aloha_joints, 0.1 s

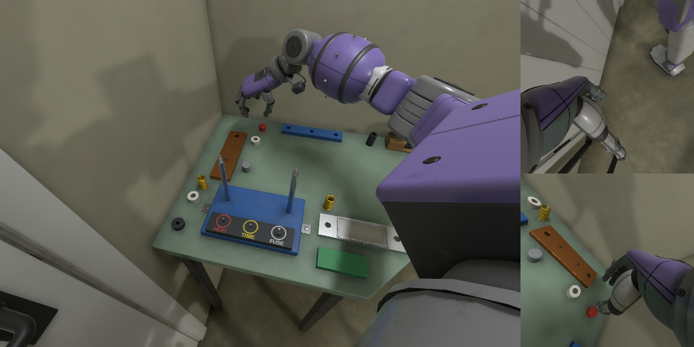R joints 68 60 -35 71 86 -58 -52, 583 -431 894, 16 -15 -98, 74 67 2, 41, tips 15 19 125, 24 75 126, 6 75 125, -10 40 67. L joints 2 14 -7 38 -1 -15 10, -34 331 404, -62 17 -76, -78 -7 62, 96, tips 15 12 123, 21 -106 124, 4 -106 125, -13 -107 122. Torso joints 430. Base. Head -42 50. Camera 144 -52 1307, 48 -43 -77, -67 -74 0
[0.032, 0.240, -0.116, 0.657, -0.018, -0.264, 0.167, 1.00, 0.015, 0.012, 0.123, 0.021, -0.106, 0.124, 0.004, -0.106, 0.125, -0.013, -0.107, 0.122, 1.192, 1.048, -0.616, 1.242, 1.503, -1.012, -0.907, 0.43, 0.015, 0.019, 0.125, 0.024, 0.075, 0.126, 0.006, 0.075, 0.125, -0.010, 0.040, 0.067, 0.430, 0.000, 0.000, 0.000, -0.732, 0.872]

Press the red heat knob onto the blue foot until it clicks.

[0.032, 0.240, -0.116, 0.656, -0.018, -0.263, 0.167, 1.00, 0.015, 0.012, 0.123, 0.021, -0.106, 0.124, 0.004, -0.106, 0.125, -0.013, -0.107, 0.122, 1.246, 0.961, -0.626, 1.022, 1.466, -0.991, -0.982, 0.43, 0.015, 0.018, 0.125, 0.024, 0.075, 0.126, 0.006, 0.075, 0.125, -0.010, 0.040, 0.066, 0.430, 0.000, 0.000, 0.000, -0.732, 0.872]
